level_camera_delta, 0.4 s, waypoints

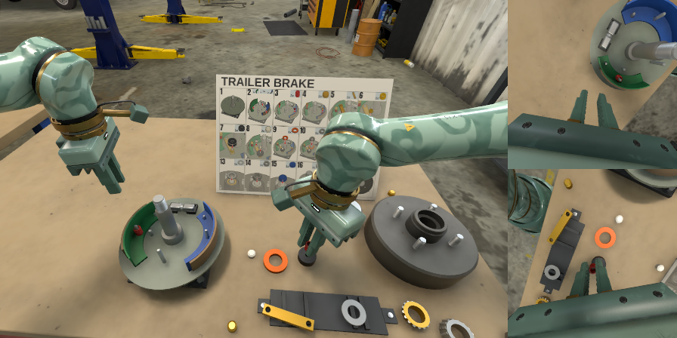R 99 394 229, -13 99 -10, -54 2 84, 13. L -270 330 326, 0 100 0, 17 0 -99, 19. Base. Head -12 42. Camera 1297, 0 67 74, 100 0 0

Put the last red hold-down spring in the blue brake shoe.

R380469520501544500496 L472514536500485500500 B500500500 E500500
